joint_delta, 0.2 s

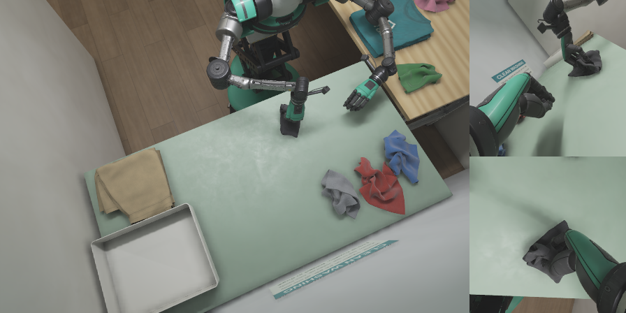R joints 101 42 -80 99 82 -96 74, 524 -124 42, -49 16 -86, 81 -27 -52, 8, tips 16 38 123, 20 61 125, 4 61 125, -13 57 122, -28 57 109. L joints 72 50 -54 92 122 -46 -56, 608 87 77, 19 -53 -82, -28 78 -57, 0, tips 12 -43 123, 22 -50 125, 3 -51 125, -12 -50 122, -27 -53 109. Torso joints 133. Base. Camera 944 -578 1206, -27 10 -96, 40 92 -2

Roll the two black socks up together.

R501513496530462506565492t502520491i500488495m500495498r500502499l500504500 Lt500498500i500501500m500500500r500500500l500500500
